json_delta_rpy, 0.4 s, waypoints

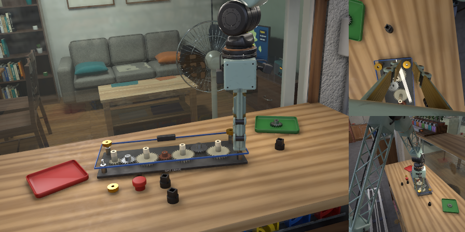R 557 413 80, 0 0 -100, -92 40 0, 44. Base. Camera -227 786 495, 91 -22 -36, -26 -96 -7

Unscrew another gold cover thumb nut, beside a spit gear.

{"arm": {"position": {"x": 0.0, "y": 0.0, "z": -9.9}, "rotation": {"roll": 0.1, "pitch": -0.1, "yaw": 0.0}}, "base": {"forward": -0.1, "left": 0.1, "turn_left": 0.0}}
